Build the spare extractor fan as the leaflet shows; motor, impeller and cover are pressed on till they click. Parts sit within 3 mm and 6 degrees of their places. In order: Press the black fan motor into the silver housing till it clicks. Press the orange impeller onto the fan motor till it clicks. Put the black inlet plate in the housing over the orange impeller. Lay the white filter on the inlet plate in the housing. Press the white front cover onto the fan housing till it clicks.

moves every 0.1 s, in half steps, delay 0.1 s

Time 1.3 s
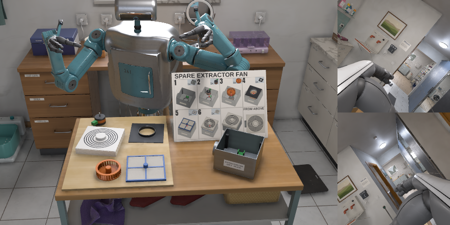C531 R398642616589508455458478412096t515488623i521606624m504606625e369715679 L526628601429511430430505572096t515512623i521394624m504394625e586683651

hold
Rm500498500
Ri498500500m500481499
Ri496500500m500456485
Ri495500500m501445462
Rm502458456
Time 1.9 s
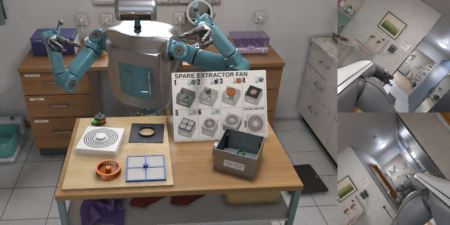C531 R398642616589508455458478412080t515488623i518606624m504562610e369715679 L526628601429511430430505572096t515512623i521394624m504394625e586683651

Ri498500500m502482468
hold
Rm500499494
Ri499499500m500500496
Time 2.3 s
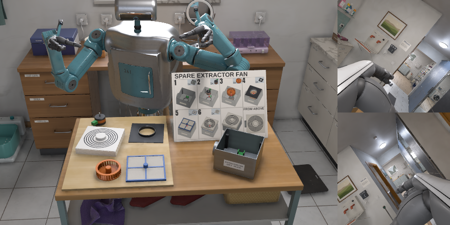C531 R398642616589508455458478412071t515488623i516605624m506544578e369715679 L526628601429511430430505572096t515512623i521394624m504394625e586683651

R500504490502504503500t500506501i499494501
R500512476507512510500t500511501i500489501m500500498
R500526456514524519500t500512501i500486501
R500540436523534528500t500512500i500494500
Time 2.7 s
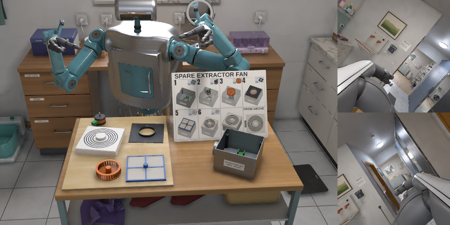C531 R398645610584517449452479415056t515498624i515594625m506544574e368713678 L526628601429511430430505572096t515512623i521394624m504394625e586683651

R502550422531540532500t500505500i500494500
R507556418535544534500i500499500
R511560427536548533500t500510500i500487500m500500499
R519562441538550529500t500502500i500498500m501500500e516444464
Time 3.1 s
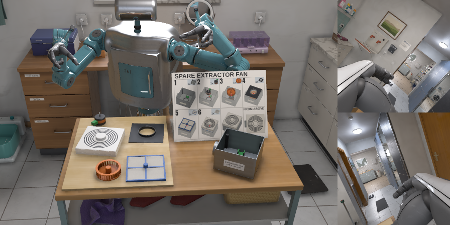C531 R398658594558548434432484428046t515505624i515587625m506544574e369704673 L526628601429511430430505571096t515512623i521394624m504394625e586683651

R525562457540550525500t500511500i500490500m500500499e507428465
R529560472541550522500t500498500i500505500m500500501e510414466
R531562485543550518500e523412464
R538562497543548515500t500495500e542414462
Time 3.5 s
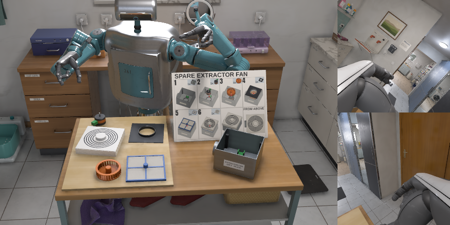C531 R402672587524574438412490453041t515509625i515586626m506544574e372688665 L526628601429511430430505571096t515512623i521394624m504394625e586683651

R541558509540544511500e534398472
R539548516535538507500e525382487
R528542522530534503500e528386494
R533548528530536500500e548398495
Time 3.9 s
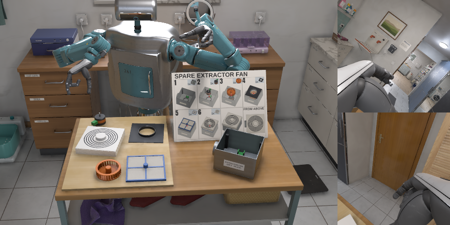C531 R409683591503589455403493478044t515506625i515588625m506544575e379666661 L526628601429511430430505571096t515512623i521394624m504394625e586683651

R545558541536544499500e575406495
R553564556541550495500e593426492
R555564566540552491500e592450494 Le501500502
R550566565538550487500e580476494 Le502500503
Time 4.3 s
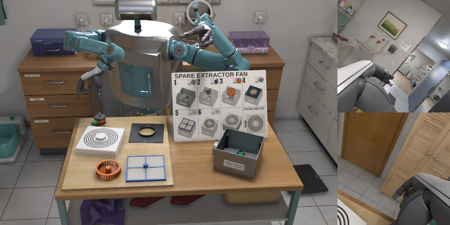C531 R419697602495598480401497511044t515506625i515588625m506544575e396651660 L526628601429511430430505571096t515512623i521394624m504394625e586683651

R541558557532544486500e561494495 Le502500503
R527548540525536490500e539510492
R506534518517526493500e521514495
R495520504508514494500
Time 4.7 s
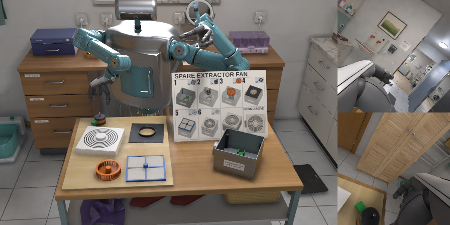C531 R424706611498600498407499537044t515506625i515588625m506544575e405651659 L526628601429511430430505571096t515512623i521394624m504394625e587683651

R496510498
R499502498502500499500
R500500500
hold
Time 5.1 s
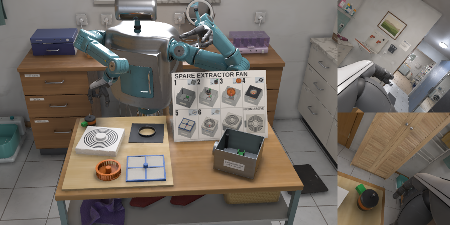C531 R424708611500600500408500539044t515506624i515588625m506544575e406652659 L526628601429511430430505572096t515512623i521394624m504394625e587683651

R497502500t500503500i500497500
R484504492500504500500t500505500i500495500m500500499
R467506485500508500500t501523498i502478498m500500497
R452514478500510500500t500501500i500498500m500500499
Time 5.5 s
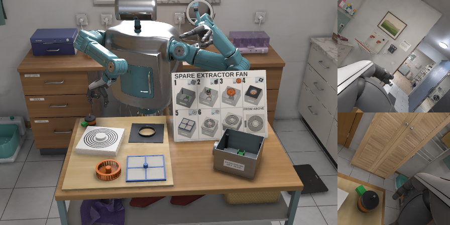C531 R420708610500600500409500542033t515514624i516580625m506544574e405653658 L526628601429511430430505572096t515512623i521394624m504394625e587683651

R447524474500510500500t500497500m500500501
R461536481500508500500e485536493
R479542491500506500500e487538492
R492546496e490540493
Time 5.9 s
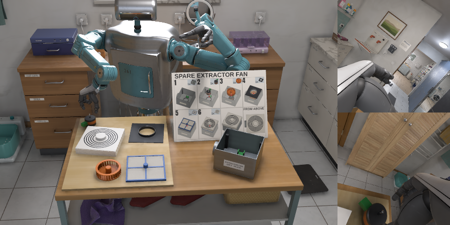C531 R412715606500600500412500547037t515511624i515583625m506544574e402660657 L526628601429511430430505572096t515512623i521394624m504394625e587683651

R499546498e492538493
R500542500e494534495
R500534500e496526498
R500518500e497516500
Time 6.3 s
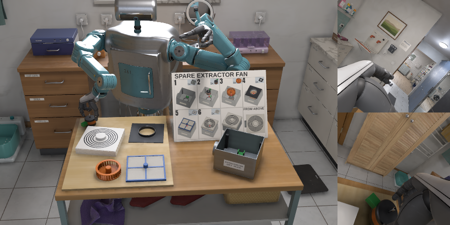C531 R412724606500600500412500547037t515511624i515583625m506544574e400667656 L526628601429511430430505572096t515512623i521394624m504394625e587683651

R500506500
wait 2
Rt500503500i500497500
Rt500505500i500495500
Rt500505500i500495500
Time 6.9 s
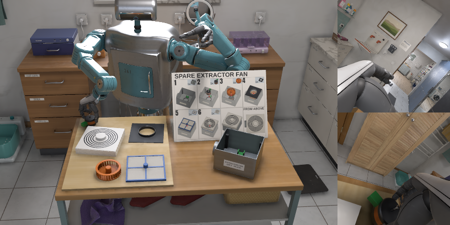C531 R412724606500600500412500547036t515512624i515582625m506544574e400668656 L526628601429511430430505572096t515512623i521394624m504394625e587683651

Rt500504500i500495500
Rt500499500i500495500
Ri500498500
Rt501511498i501489498m500500499
Rt501525496i502477495m500500497
Rt502534491i504469490
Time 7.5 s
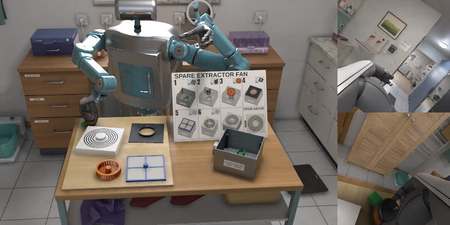C531 R412724606500600500412500547029t515515624i515575625m506544574e400668656 L526628601429511430430505572096t515512623i521394624m504394625e587683651

Rt502532492m500500497
Rt503534491i505467490m500500497
Rm500500497
Rm500500497
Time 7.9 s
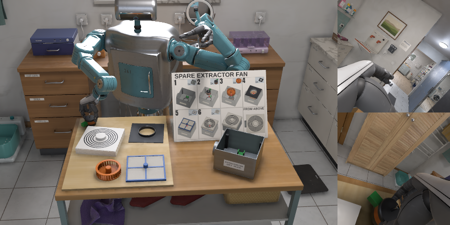C531 R412724606500600500412500547028t515516624i519575625m506544570e400668656 L526628601429511430430505572096t515512623i521394624m504394625e587683651

hold
R500492500t505534491m500500497
R500476500e503482500
R500450500t507534491i498468489m500500497e506458505
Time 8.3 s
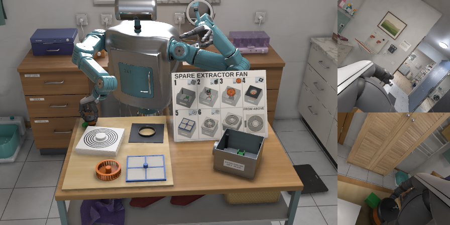C531 R412724606500600500412500547027t513516624i521574626m506544566e400666656 L526628601429511430430505572096t515512623i521394624m504394625e587683651

R501426502e514436509
R501404502t508534490m500501498e522426514
R500392500e534422520 Le501500502
R500392500e543428521
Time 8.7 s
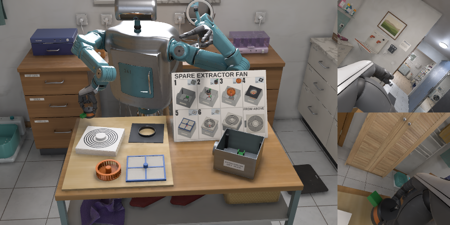C531 R412707606500600500412500547028t519516625i515574625m506544564e405652659 L526628601429511430430505571096t515512623i521394624m504394625e587683651

R502404499t500534490i505469490m500500499e546442526
R501424502e544458520
R500450500e534478512
R499468498e521490509
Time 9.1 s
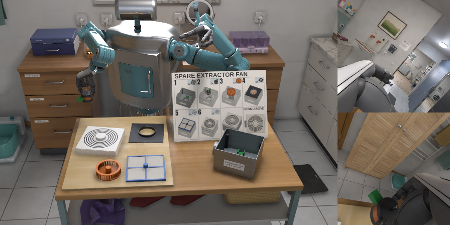C531 R412689606500600500412500547028t520516624i516574625m506545563e413643663 L526628601429511430430505571096t515512623i521394624m504394625e587682651

R500486500t499534491
hold
hold
hold
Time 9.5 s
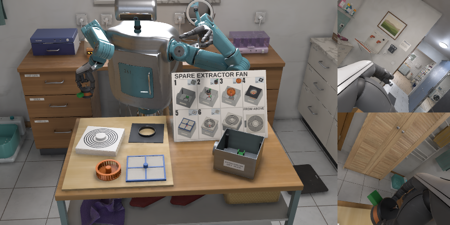C531 R412687606500600500412500547028t517516625i516574625m506545563e415642663 L526628601429511430430505572096t515512623i521394624m504394625e587682651

hold
B502502506
B504504515
B507507527
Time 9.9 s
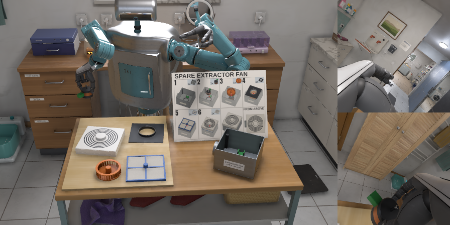C531 R414687604500600500411500546028t517516625i516574625m506545563e417642661 L528628601430511429429505571096t515512623i521394624m504394625e589682652

B510510537
B513514547
B516516555
B518518563
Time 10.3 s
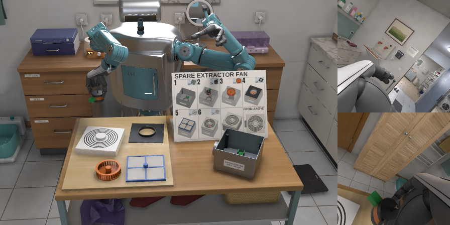C531 R433687592500600500406500535028t517516625i516574625m506545563e430642647 L546628602439511421421505562096t515512623i521394624m504394625e602682662

B519520569
B519521573
B520522576
B521523578
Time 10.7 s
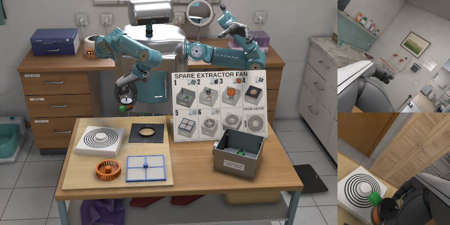C531 R469687576500600500401500514028t517516625i516574625m506545563e455643628 L578628610457511410410505543096t515512623i521394624m504394625e619683681

B521523578
B520522576
B519521573
B518520568
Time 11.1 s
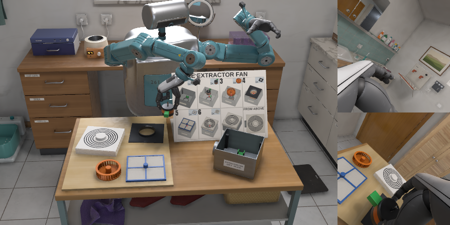C531 R512687567500600500400500491028t517516625i516574625m506545563e486643615 L609628626479511403402505521096t515512623i521394624m504394625e633683705

B516518562
B515515554
B513512545
R497498500499500498500 B510510535
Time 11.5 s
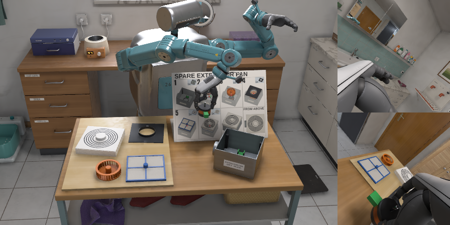C531 R545687568500600500404500473028t517516625i516574625m506545563e509643611 L631628644497511401400505503096t515512623i521394624m504394625e639683723

B507507525
B504504515
hold
hold
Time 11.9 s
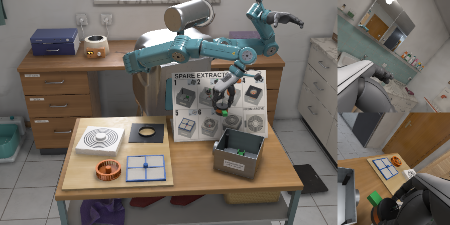C531 R557687570500600500406500466028t517516625i516574625m506545563e516642610 L638628651504511401400505496096t515512623i521394624m504394625e641683730

hold
hold
hold
R497498492500490500500
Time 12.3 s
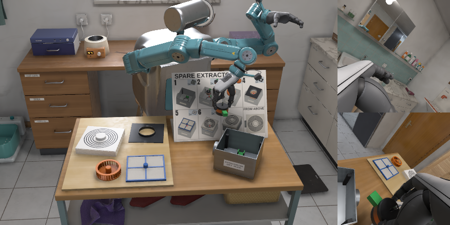C531 R557687570500600500406500467028t517516625i516574625m506545563e516642610 L637628651504511401400505497096t515512623i521394624m504394625e641682729

R492496486500478500500t500534490i503468489e474482482
R488492477500464500500e456474470
R485490466500452500500e444472464
R483490460500442500500e435476455
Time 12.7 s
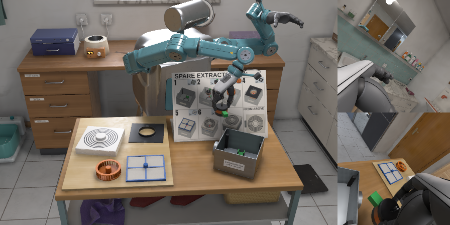C531 R555686566500600500414500449028t515516624i514574625m506545563e508637605 L637628651504511401400505497096t515512623i521394624m504394625e641683729

R485492459500438500500e431488449
R488492459502438499500
R492492461502438499500
R496492464499436498500
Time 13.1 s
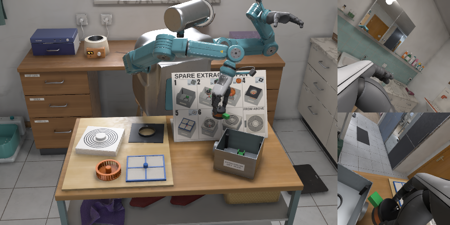C531 R552685557500600501444501417028t515516624i514574625m506545563e494635596 L637628651504511401400505497096t515512623i521394624m504394625e641683729

R498496467499436498500
R502498469500436500500
R506500468500438500500
R512500472500438500500
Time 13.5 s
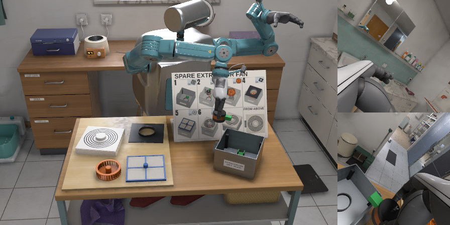C531 R552684550500600501488500401028t515516624i514574625m506545563e482635590 L637628651504511401400505497096t515512623i521394624m504394625e641683729

R514502475500436500500
R518504477500436500500
R522504476500438500500
R527506480500438500500
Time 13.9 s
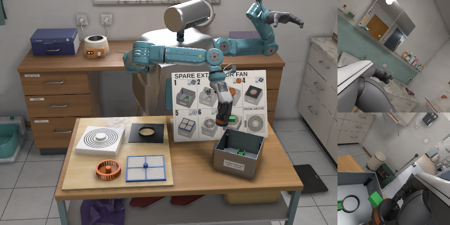C531 R556685545499600500533501406028t515516624i514574625m506545563e476641585 L637628651504511401400505497096t515512623i521394624m504394625e641683729

R531506482500436500500e497532485
R534508485500436500500e512534486
R538510487500436500500e525538490
R542514489500436500500e540544493
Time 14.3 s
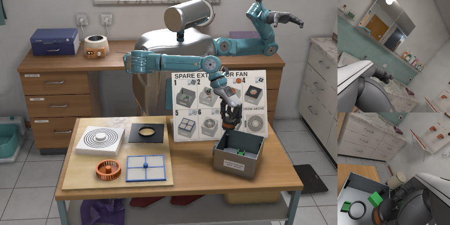C531 R563687541499600501571501430028t515516624i514574625m506545563e478648582 L637628651504511401400505497096t515512623i521394624m504394625e641682729

R545518490500436500500e553548501
R541530492499442498500e560548504
R534544492497452500500e560548508
R521546495498470501500e539536509
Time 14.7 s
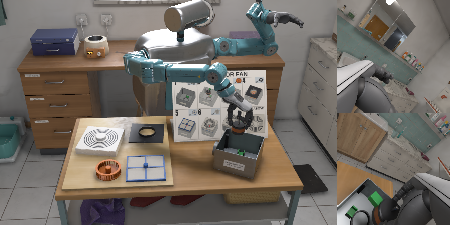C531 R571692539499600500594501466028t515516624i514574625m506545563e490658583 L637628651504511401400505497096t515512623i521394624m504394625e641682729

R509538499e516522501
R500520500e498510497
Re496502498
hold
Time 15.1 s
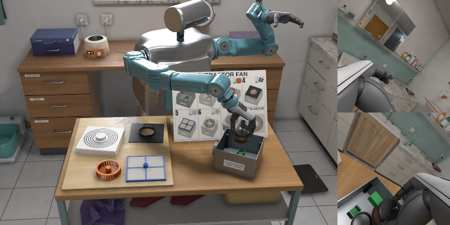C531 R573699539499600500597501474028t515516624i514574625m506545563e492662583 L637628651504511401400505497096t515512623i521394624m504394625e641682729

hold
hold
hold
R501516502503498500500
R502536503506498501500
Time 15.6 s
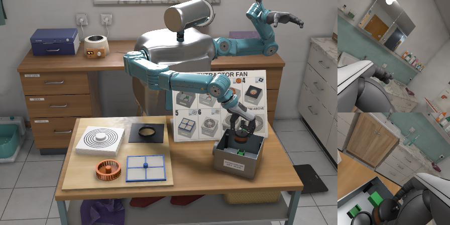C531 R573699539499600500597501474028t515516624i514574625m506545563e492662583 L637628651504511401400505497096t515512623i521394624m504394625e641682729

R502562503
R501574502
R498578501
R499570498
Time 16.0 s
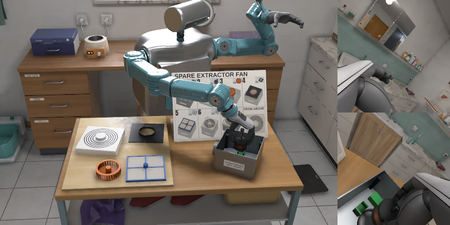C531 R573713539498600502597502475028t515516624i514574625m506545563e491670581 L637628651504511401400505497096t515512623i521394624m504394625e641683729

R500552500t501534490
R501534502
R500520500e500504500
R500514500
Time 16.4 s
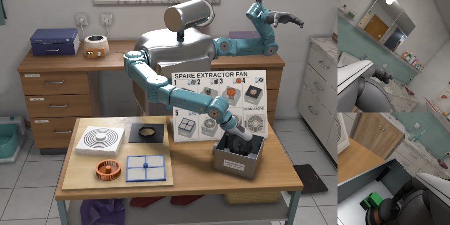C531 R574723539498600502597502475028t514516624i514574625m506545563e491674581 L637628651504511401400505497096t515512623i521394624m504394625e641682729

R500506500
hold
hold
hold
